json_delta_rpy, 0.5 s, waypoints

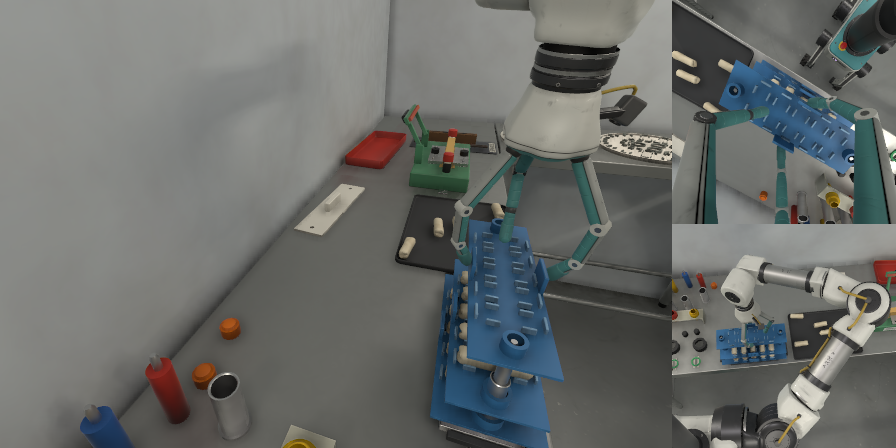R 435 -138 159, 2 -11 -99, -8 99 -11, 75, tips 0 -33 198, 45 20 199, -45 20 199. Base. Camera 488 263 414, 35 -78 -52, -92 -40 -2

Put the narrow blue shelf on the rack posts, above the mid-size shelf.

{"arm": {"position": {"x": 0.0, "y": 0.0, "z": -14.0}, "rotation": {"roll": -0.2, "pitch": 0.4, "yaw": -0.5}, "grip": 0.34, "thumb": {"thumb_x": 0.0, "thumb_y": -0.4, "thumb_z": 0.8}, "index": {"index_x": -14.5, "index_y": -3.3, "index_z": -1.1}, "middle": {"middle_x": 14.6, "middle_y": -2.3, "middle_z": -1.1}}, "base": {"forward": 0.0, "left": -0.4, "turn_left": 0.0}}
